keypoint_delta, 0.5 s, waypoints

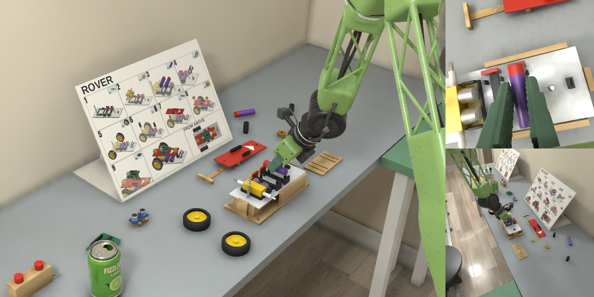R 164 923 1400, -42 84 33, 61 0 79, 16. Base. Camera 1794, 2 53 85, 100 -4 0

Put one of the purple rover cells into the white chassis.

R500506500510500512490499487 B500500500
